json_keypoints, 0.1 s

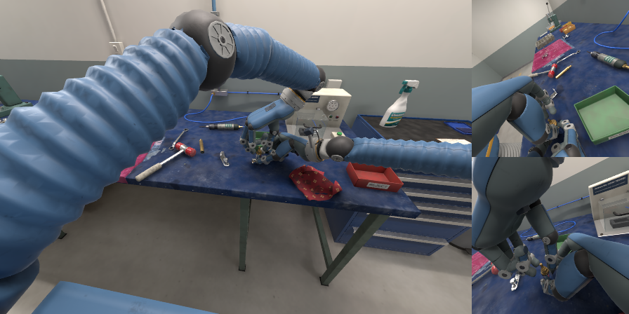R 732 -4 36, -7 78 -62, 100 9 0, 8, tips 28 51 198, 30 97 200, 11 72 101, -18 68 90. L 732 8 91, 1 1 -100, 17 -98 0, 30, tips 26 -47 198, 42 -103 200, 11 -103 199, -18 -65 106. Camera 108 10 491, 79 13 -59, 16 -99 0
{"right": {"points": [740.4, -97.9, 110.4, 718.1, -5.1, 36.3, 745.8, -2.6, 36.3], "thumb": [27.7, 50.6, 197.6], "index": [29.7, 96.9, 199.8], "middle": [11.1, 71.6, 101.2], "ring": [-18.5, 68.4, 90.3]}, "left": {"points": [731.1, 7.5, 210.6, 736.8, -16.7, 90.5, 728.1, 32.9, 90.7], "thumb": [26.3, -46.8, 198.4], "index": [42.0, -103.1, 199.9], "middle": [10.6, -103.1, 199.4], "ring": [-18.3, -64.7, 106.3]}}

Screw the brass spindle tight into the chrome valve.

{"right": {"points": [740.8, -97.9, 109.3, 722.1, -4.7, 35.4, 742.0, -2.9, 35.4], "thumb": [30.1, 68.4, 192.6], "index": [32.3, 78.5, 194.0], "middle": [11.1, 71.7, 101.1], "ring": [-18.4, 67.6, 90.6]}, "left": {"points": [729.5, 5.6, 202.9, 736.1, -17.8, 82.8, 723.1, 30.4, 83.0], "thumb": [26.2, -46.6, 198.5], "index": [41.7, -103.5, 199.6], "middle": [11.1, -102.7, 199.9], "ring": [-18.3, -64.7, 106.1]}}
